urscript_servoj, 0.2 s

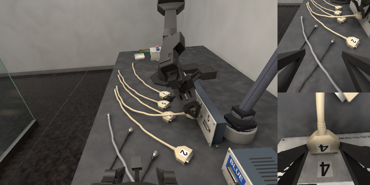R joints 68 16 106 29 66 -114, 116 -83 60, -45 10 -89, -21 -98 0, 52. L joints 29 14 111 66 57 64, 355 126 111, -16 -79 -60, -97 24 -5, 66. Camera 372 306 414, -13 -84 -52, -98 20 -8
servoj([1.1896, 0.2824, 1.8435, 0.5147, 1.1553, -1.9852]) # right
rq_move(53) # right
servoj([0.5097, 0.2427, 1.9389, 1.1436, 1.0009, 1.1208]) # left
rq_move(0) # left

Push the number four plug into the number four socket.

servoj([1.1889, 0.2985, 1.8222, 0.5151, 1.1855, -2.0147]) # right
rq_move(93) # right
